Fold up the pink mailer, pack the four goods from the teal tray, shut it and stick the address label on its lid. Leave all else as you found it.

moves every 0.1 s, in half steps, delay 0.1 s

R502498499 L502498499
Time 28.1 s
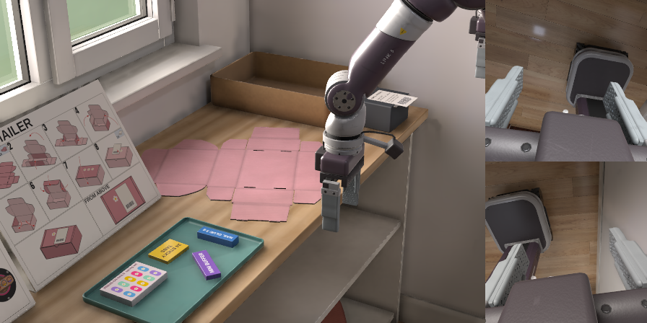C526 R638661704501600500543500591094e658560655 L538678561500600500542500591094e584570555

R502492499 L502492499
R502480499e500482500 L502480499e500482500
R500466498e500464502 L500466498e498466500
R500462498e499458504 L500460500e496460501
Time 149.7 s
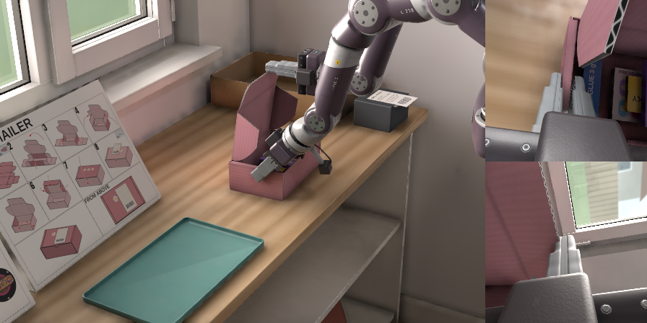C526 R509654689410501544499400501000e589591662 L500704655441574532548500588013e558599619

R513574497
R499562504
R487556509
R471548516
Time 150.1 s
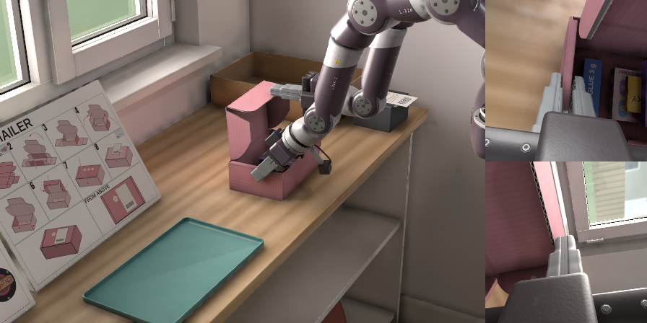C526 R509668689410503544497400502000e586603662 L500704655441574532548500588013e559599619

R464540522
R457530524
R457524524
R459520523
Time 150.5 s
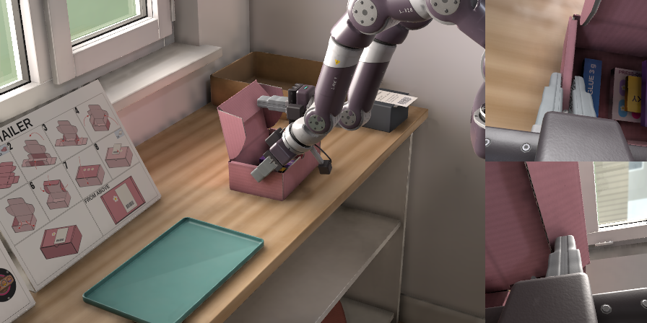C526 R500674694410503544497400501000e584612666 L500704655442574532548500588013e559599619

R464518520
R478508513
R497500503
R528488488
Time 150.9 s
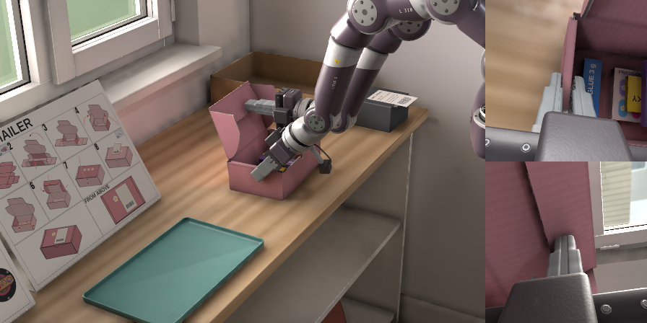C526 R495677696410504544497400501000e583617667 L500704655442574532548500588013e559599619

R556478475500502500500
R568470467
R563462468 L502498499
R545446476
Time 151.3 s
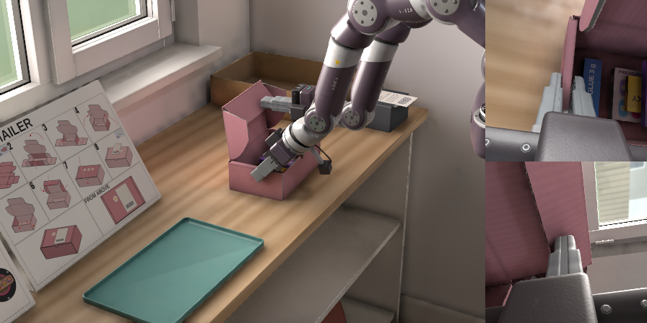C526 R508672690411504545496400502000e585606663 L500704655441574532548500588013e559599619

R529430484
R509418496
R495420503
R493448504
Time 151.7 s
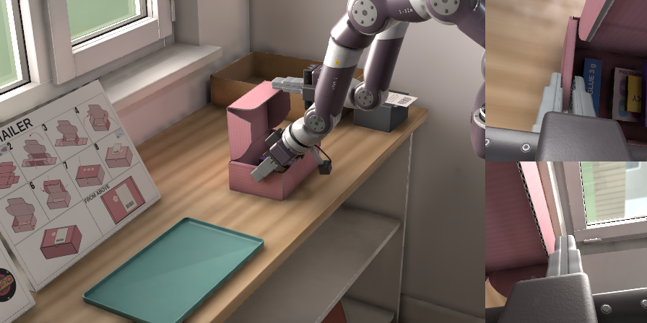C526 R510657688411504545496400502000e589592662 L500704654441574532549500587013e558599619

hold
R502494500
hold
hold
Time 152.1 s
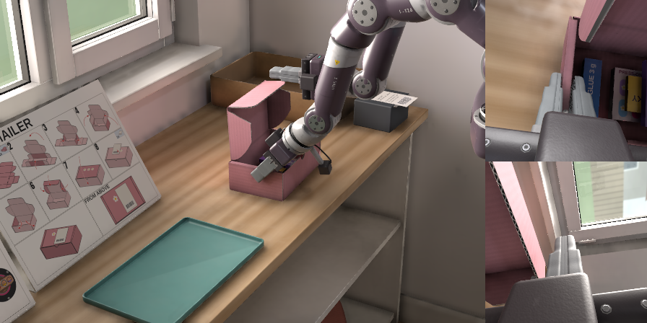C526 R510654689411504545497400502000e589590662 L500704654441574532549500587013e559599619

R470508503493500486500
R440520508486500472500
R430524509482500465500
R438528509481500462500
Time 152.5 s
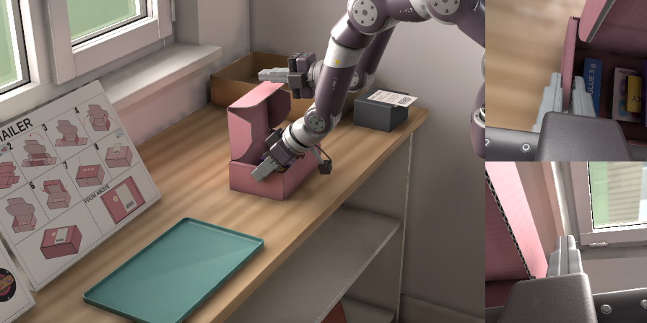C526 R500658690413521544481402509000e588588663 L500704655442574533549500587013e559599619

R454532509479498462500
R473534508479498462500
R498526501486496474500
R518518492493492486500
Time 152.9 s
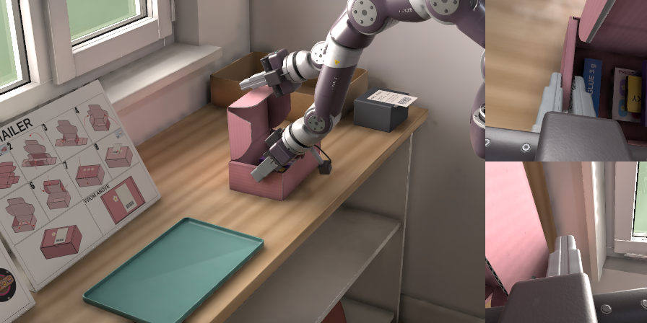C526 R493664692420546539459411520000e585587666 L500704655442574533549500587013e559599619

R536512488496486491500
R545508486496480491500 L502498499500500500522
R540512489496476491500
R529512493498472493500 L507492498
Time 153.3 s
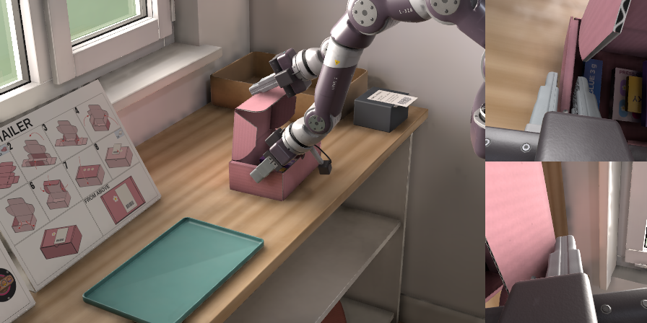C526 R500666689419551528451414516000e589582668 L500704654441574533549500587035e558599618

R520514493498470493500 L531466485500496500500
R521516491498468491500 L556440473500496502500
R521516489498472491500 L561436470496504507500
R521516491500476492500 L550450471490516516494
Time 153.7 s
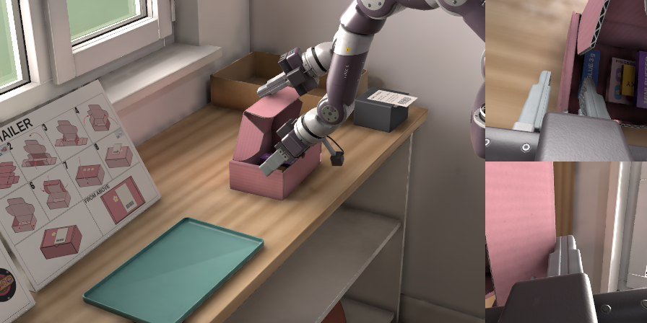C526 R504667687417555509446416507000e592581674 L509694650440573532548502588035e564588617

R514514493500482494500 L532470479483532527500
R512512495500488494500 L520486486477546534489
R510512494501492496500 L515494489474552537500
R510510494501492496500 L517494490476554539496
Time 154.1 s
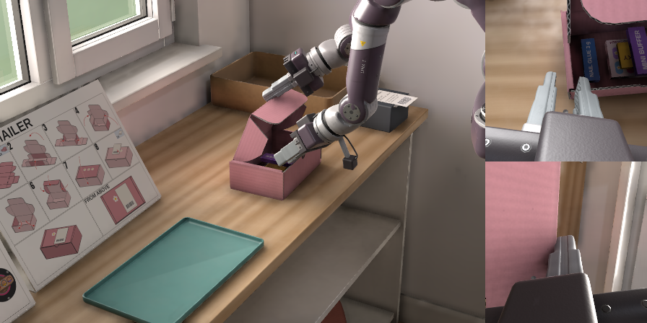C526 R506669686418557501443418501000e592580676 L515691647435565540568526568024e565586614

R512512493501492496500 L517492490476552537500
R512512493501492496500 L517492490476552537496
R515514491501490494500 L517492490476552539500
R515514491500490494500 L519494488476552537496
